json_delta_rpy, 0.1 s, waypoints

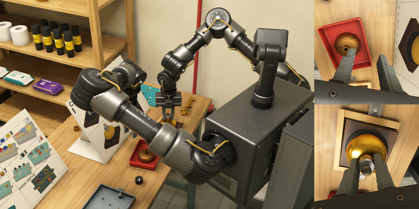R 504 -62 925, 0 0 -100, -70 -71 0, 24. L 483 177 992, 0 0 -100, 100 4 0, 36. Base. Camera -363 864 1929, 57 -57 -59, -71 -71 -1

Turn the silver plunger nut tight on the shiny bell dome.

{"right": {"position": {"x": 0.3, "y": 0.0, "z": 0.0}, "rotation": {"roll": 0.0, "pitch": 0.0, "yaw": -27.0}, "grip": 0.00}, "left": {"position": {"x": -0.4, "y": 0.0, "z": 0.4}, "rotation": {"roll": 0.0, "pitch": -0.1, "yaw": 0.0}}}
